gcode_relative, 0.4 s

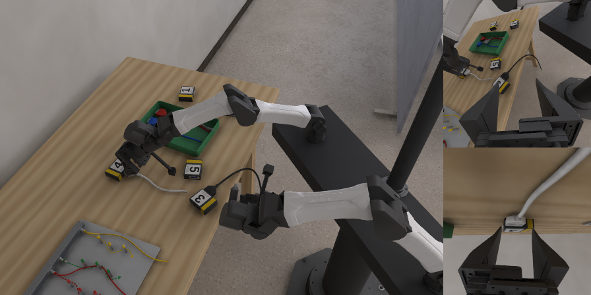R 708 -461 40, 62 -44 -65, 65 75 10, 62. L 426 -101 197, -17 -79 -59, -88 39 -26, 75. Camera 724 499 1096, -24 -64 -73, -92 39 -4

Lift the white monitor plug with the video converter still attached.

T1 G91 G1 X5.2 Y-6.9 Z-14.4 A-0.4 B0.4 C-0.7 S61.5
